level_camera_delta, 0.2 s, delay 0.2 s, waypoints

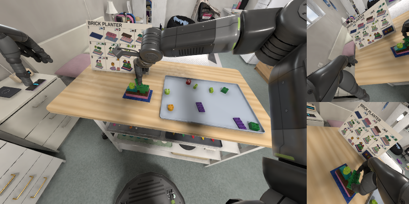R -63 323 413, -10 99 -4, -30 1 95, 21, tips 15 21 125, 15 70 126, 6 44 66, -10 42 59, -22 41 53. L -336 185 270, 1 100 0, 20 0 -98, 96, tips 15 12 123, 21 -106 124, 4 -106 125, -13 -107 122, -28 -104 102. Base. Head -11 40. Camera 447, 3 77 64, 100 -4 0

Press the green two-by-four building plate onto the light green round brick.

R481503508500522500485t501508499i501492499m500500500r500500500l501500499 L500500500500500500500 B500500500 E501500
